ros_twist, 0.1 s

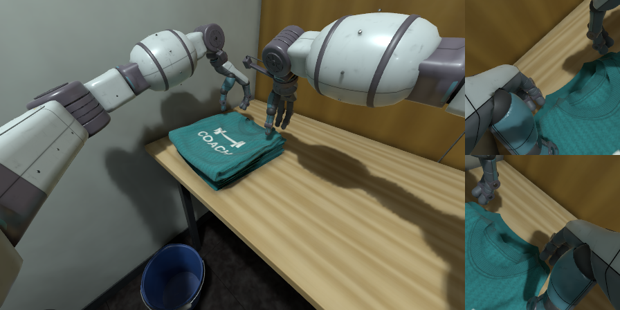R 818 215 122, -17 5 -98, 98 -10 -18, 73, tips 21 12 153, 30 104 155, 6 105 154. L 884 417 125, -15 4 -99, -86 49 15, 72, tips 21 -11 153, 30 -104 154, 6 -104 154. Base. Head 31 38. Camera 252 45 441, 68 41 -61, 52 -86 0

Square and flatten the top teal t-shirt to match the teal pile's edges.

right_twist: {linear: {x: 0.011, y: 0.002, z: 0.005}, angular: {x: 0.04, y: 0.02, z: 0.04}}
right_gripper: {position: 0.070}
right_thumb: {thumb_x: -0.001, thumb_y: 0.024, thumb_z: 0.000}
right_index: {index_x: 0.000, index_y: -0.022, index_z: 0.004}
right_middle: {middle_x: 0.000, middle_y: -0.020, middle_z: 0.000}
left_twist: {linear: {x: 0.000, y: -0.011, z: 0.005}, angular: {x: 0.02, y: 0.06, z: 0.00}}
left_gripper: {position: 0.069}
left_thumb: {thumb_x: -0.001, thumb_y: -0.029, thumb_z: 0.000}
left_index: {index_x: -0.001, index_y: 0.026, index_z: 0.005}
left_middle: {middle_x: 0.000, middle_y: 0.021, middle_z: 0.000}
cmd_vel: {linear: {x: 0.000, y: 0.000}, angular: {z: 0.00}}
head: {pan: 0.00, tilt: 0.00}
